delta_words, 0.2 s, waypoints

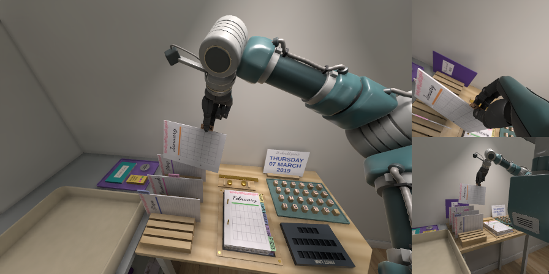R 4 203 368, -17 98 -9, 20 13 97, 0, tips 15 41 124, 24 54 125, 5 53 125, -10 41 57, -22 42 51. Base. Camera 580, 0 55 84, 100 0 0

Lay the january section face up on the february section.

R right 51 down 9 near 24 tipnear 9 cw 9 tipleft 13t502522491i497489495m500489494r500502499l500500500 B500500500
